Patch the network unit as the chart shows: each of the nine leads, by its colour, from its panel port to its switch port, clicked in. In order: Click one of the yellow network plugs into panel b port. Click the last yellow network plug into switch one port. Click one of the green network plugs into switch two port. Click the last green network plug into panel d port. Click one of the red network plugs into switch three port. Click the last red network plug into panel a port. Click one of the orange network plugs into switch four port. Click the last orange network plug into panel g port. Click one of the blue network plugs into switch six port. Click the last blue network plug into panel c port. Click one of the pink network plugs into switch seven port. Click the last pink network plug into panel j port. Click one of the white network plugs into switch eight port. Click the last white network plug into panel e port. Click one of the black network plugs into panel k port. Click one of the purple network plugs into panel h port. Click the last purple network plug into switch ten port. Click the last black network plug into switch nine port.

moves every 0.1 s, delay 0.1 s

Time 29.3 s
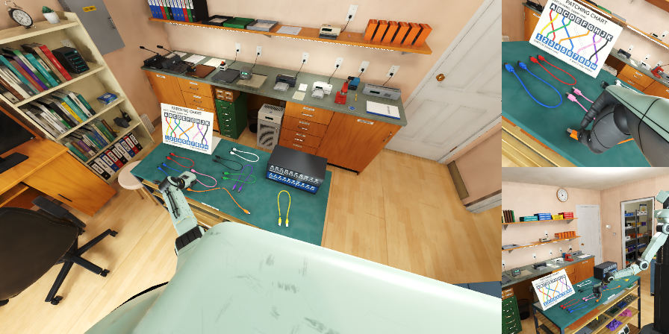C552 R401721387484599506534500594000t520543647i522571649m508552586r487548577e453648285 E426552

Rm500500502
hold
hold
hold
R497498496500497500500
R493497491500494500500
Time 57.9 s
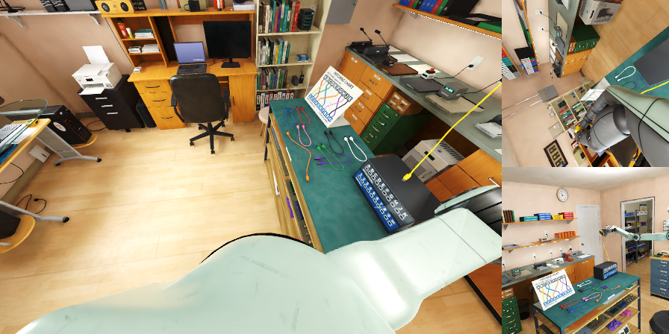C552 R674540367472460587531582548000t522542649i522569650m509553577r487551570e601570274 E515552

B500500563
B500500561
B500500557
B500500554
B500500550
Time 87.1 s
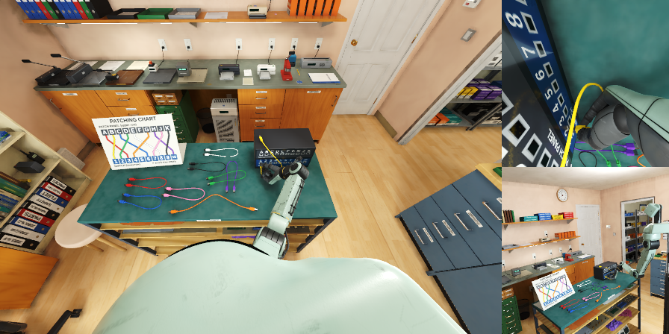C552 R516691400428513569501598482000t519547648i522571650m508552579r487550571e515655287 E469552

R499498504496500500500
R499498506495500500500
R499498508495500500500m500501499r500501498
R500498509495497500500
R501498511494494500500
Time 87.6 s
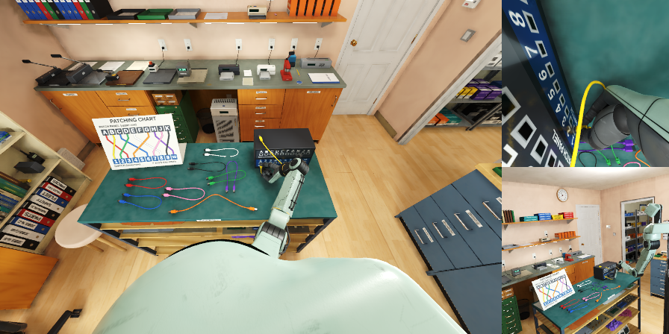C552 R516691402428518567500597474000t517547648i521571650m508554576r487551568e516653291 E469552

R499498510495499499500
R496498508497505498500
R494498506499508498500
R493499507501508499500
R496500508501502500500
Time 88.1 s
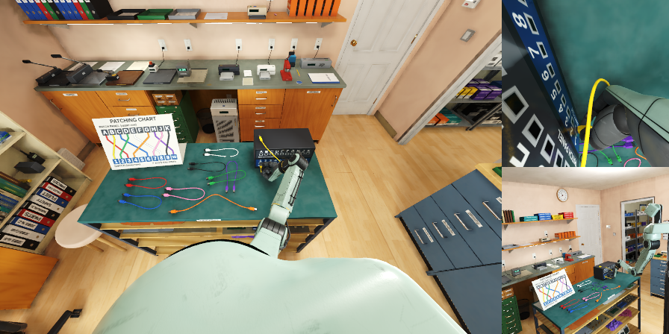C552 R516690403431524568500595467000t515549647i521572651m508554576r487551567e516651294 E469552

R499501509500495501500
R501500509499492501500
R501499509499493500500
R498499508501499499500
R495499506502505499500
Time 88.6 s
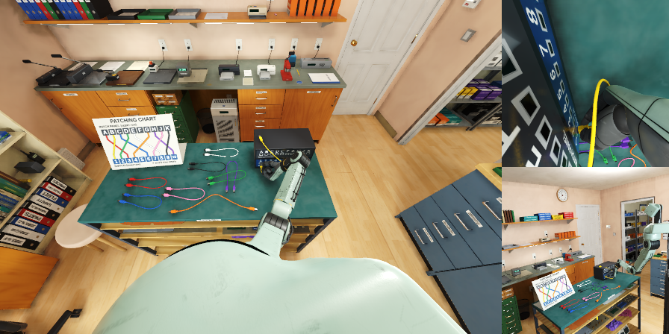C552 R516690403425524562501594466000t513550647i521573651m508554576r487551567e519648298 E469552

R493500505502508498500
R493501505502507498500
R496501506501501500500
R498500507500496501500
R498500507500496500500
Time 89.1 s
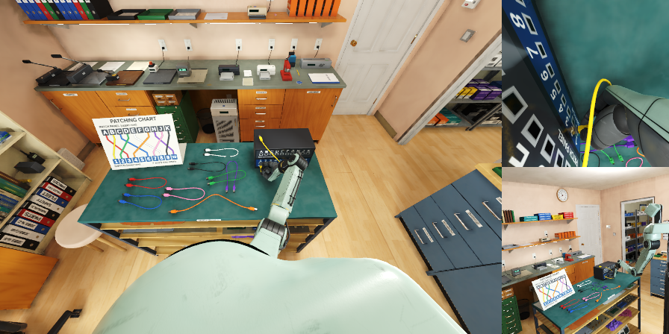C552 R516690403430523568500594467000t514550647i521572651m508554576r487551567e516651294 E469552

hold
hold
R497500506500500500500
R497499506499500500500
hold
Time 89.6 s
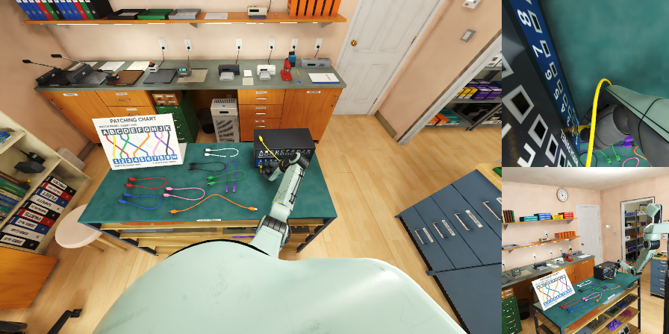C552 R516690403429524566500594466000t514550647i521573651m508554576r487551567e517650296 E469552

R497499507499499499500
R499499508498495500500
R501500508498493501500
R498500507499499500500
R495499505500507498500
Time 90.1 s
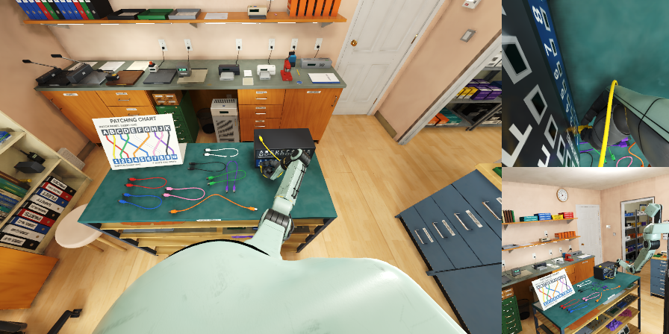C552 R516690404424526560501593462000t513550647i521573651m508554576r487551567e519646300 E469552

R493498504501510497500
R492499504502509498500
R495499505501502500500
R499500507500494501500
R499500507500494501500
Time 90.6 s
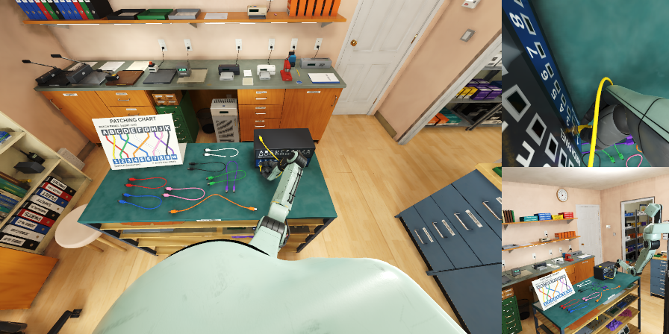C552 R516690404431527567500593462000t514550647i522573651m508554576r487551567e516650295 E469552

hold
hold
R498500503504500499500
R499501500508500500500
R499501498509500500500
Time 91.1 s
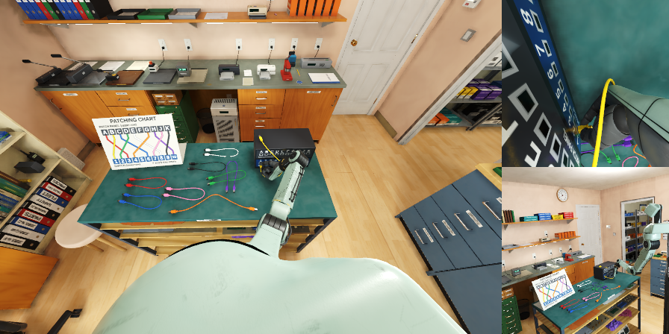C552 R516690403429525565501594465000t514550647i522573651m508554576r487551567e517649296 E469552

R500501496508500500500
R500500497505500500500
R500499498
hold
R500499498
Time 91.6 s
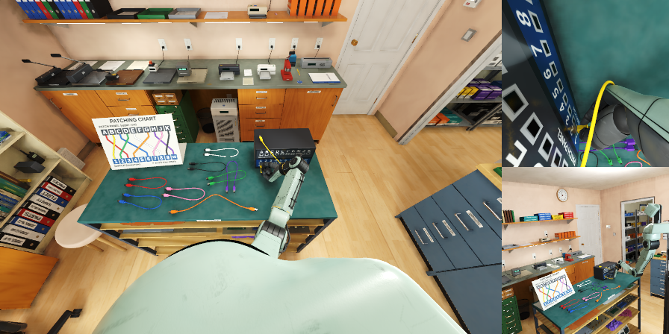C552 R516690402429519568501597474000t516549647i522572651m508554576r487551567e516652291 E469552

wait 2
Rt507527488i505468486m500500501r500500501
Rt505512495i502482493m500501504r500498505
Rt504494500i500498498m500497508r500497509
Rt503488501i498504499m499498511r500500508
Rt503488501r500499508
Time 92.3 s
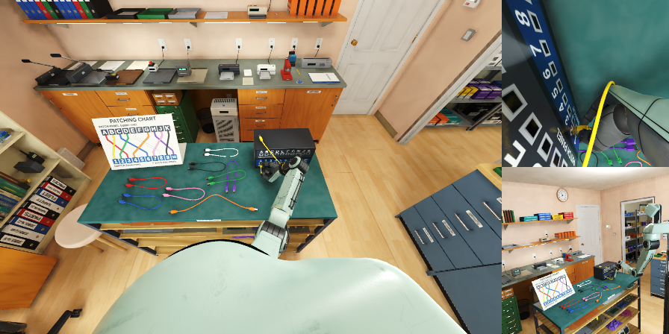C552 R516690402429519568501597474000t518545647i522572650m508552583r487549574e516652291 E469552

Rt501492501i499504500m500501505r500499507
Rt500498500r500499504
Rm500500501r500500501
R502500498t500501500i500499500r500500499
R506499494
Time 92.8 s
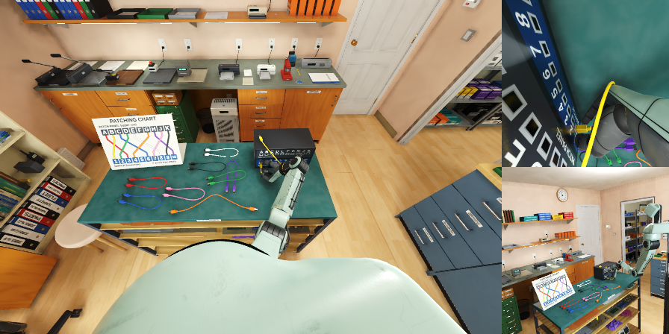C552 R516690402429519568501597474010t519536648i521577650m508553589r487548581e516652291 E469552

R511497489r500500499
R515496485
R517496483i500498500
R518497481m500501501
R517498481
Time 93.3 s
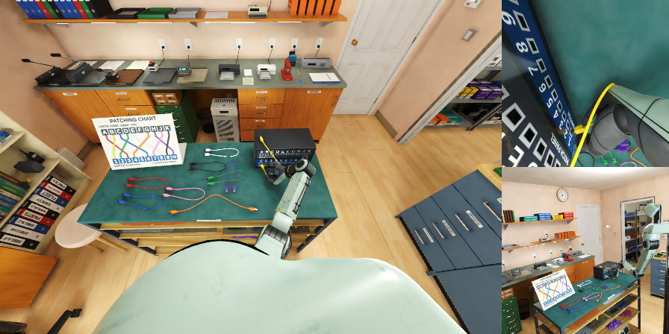C552 R523688395429519568501597474008t520536648i521576650m508552589r487548580e518653287 E469552

R513496488
R506498494
R502500498
Ri500501500
hold
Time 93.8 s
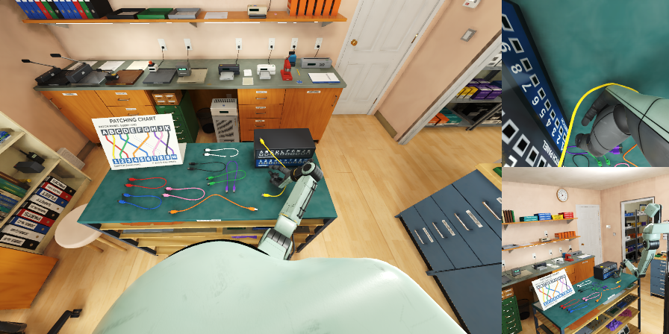C552 R528687391429519568501597474008t520536648i521575650m508553590r487548580e520654285 E469552

hold
hold
hold
hold
hold
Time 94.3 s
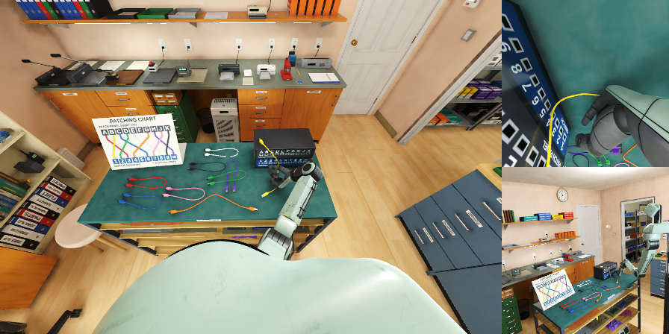C552 R528687391429519568501597474009t520536649i521576650m508553590r487548580e520654285 E469552

R493502504502500500500
R485506510504500500500
R479509514506500500500
R478509515506500500500
R481506514504500500500
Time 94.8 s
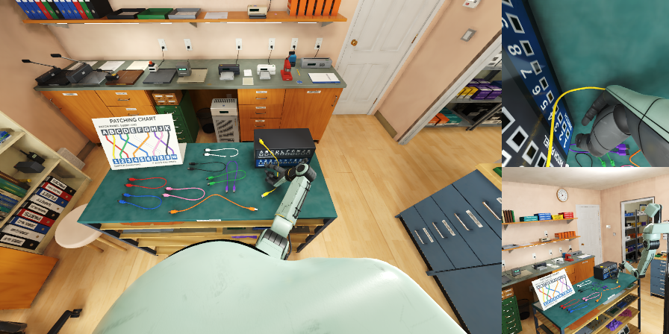C552 R521690396428514568501598481009t520536649i521576650m508553590r487548580e517655285 E469552

R486502512
R493500507
hold
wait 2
Rt500503500i500498500
Rt500504500i500496500
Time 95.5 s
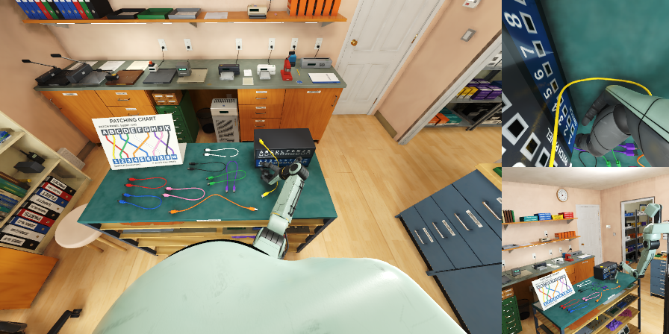C552 R516691400428512569501599483009t520536648i521576650m508553590r487548580e515655286 E469552

Rt500504500
Rt500504500i501496500
Rt500504500i501496500
Rt500504500i501496500
Rt500504500i500496500
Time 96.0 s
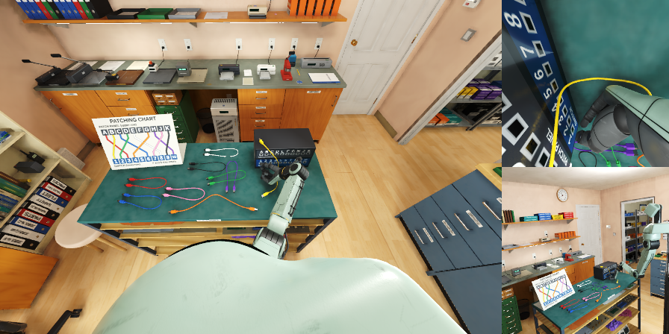C552 R516691400428512569501599483000t520543649i522570650m508553590r487548580e515655286 E469552

Rt500504500i500496500
Rt499504500i500496500
Rt499504500i500496500
Rt500502499i500497499
Rt501513495i502486495m500500497r500500497
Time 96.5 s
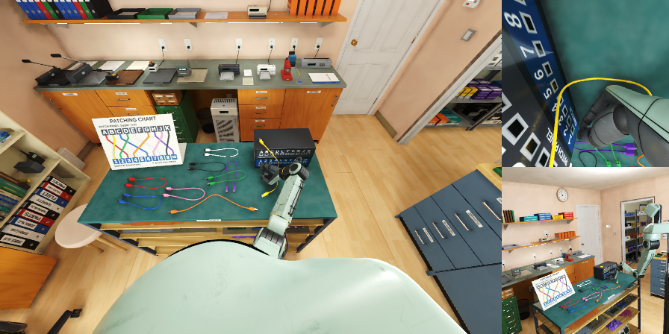C552 R516691400428512569501599483000t519548649i522565651m508553590r487548580e515655286 E469552

Rt503525490i505475489m500499496r500500496
Rt502519494i503482493m500500496
Rt502509497i502491497m500500496r500500496
R501499496t502506497i502493497m500500498r500500498
R503498488t501497498i501502499m500500501r500500501
